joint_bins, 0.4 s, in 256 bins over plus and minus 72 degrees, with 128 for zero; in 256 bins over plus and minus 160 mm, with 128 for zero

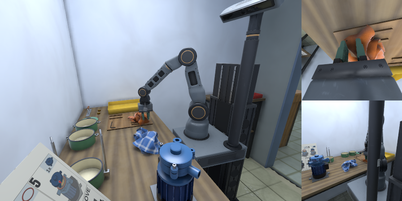R joints 31 8 127 0 46 -122, 353 -179 49, 0 0 -100, 100 0 0, 24. Torso joints 377. Base. Camera 510 679 445, -21 -93 -30, -97 23 -2

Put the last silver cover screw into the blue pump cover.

128 130 130 128 125 119 65 128 128 128 128
